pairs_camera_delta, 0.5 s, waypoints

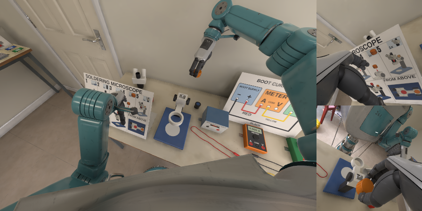R 186 -160 512, -1 57 82, -66 62 -43, 28, tips 15 24 124, 21 68 125, 4 67 125. L -154 22 476, 0 57 82, 16 81 -56, 96, tips 15 12 123, 21 -106 124, 4 -106 125. Base. Camera 646, 0 -57 -82

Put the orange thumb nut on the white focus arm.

R: position x=-49 y=+47 z=-23 rotation rx=-0.4 ry=-20.7 rz=-31.0 grip=-14 thumb thumb_x=+2 thumb_y=+18 thumb_z=-5 index index_x=+0 index_y=-12 index_z=-3 middle middle_x=+0 middle_y=-6 middle_z=-2 | L: position x=+0 y=+0 z=+0 rotation rx=+0.0 ry=+0.1 rz=+0.0 | base forward=-1 left=+0 turn_left=+0.0
